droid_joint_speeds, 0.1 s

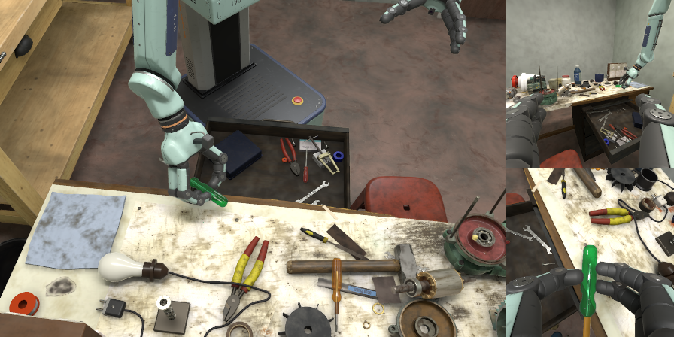R joints 20 45 -35 116 109 38 -90, 520 -549 713, 52 -3 -85, 19 -97 14, 17, tips 0 -21 159, 15 18 160, -15 19 160. L joints 23 55 1 112 60 80 -104, 583 85 870, 34 -94 -7, -94 -34 5, 152, tips 0 92 177, 15 -91 178, -15 -91 178. Torso joints 477. Camera 959 -797 1533, -43 37 -83, 66 75 -1

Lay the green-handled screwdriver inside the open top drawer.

[-0.67, 0.16, -0.23, 0.48, 1.28, 0.14, -0.27, 0.99, 0.000, 0.000, 0.000, 0.000, 0.000, 0.000, 0.000, 0.000, 0.000, 0.00, 0.00, 0.00, -0.01, 0.00, 0.00, 0.01, 0.00, 0.000, 0.000, 0.000, 0.000, 0.000, 0.000, 0.000, 0.000, 0.000, -0.001]
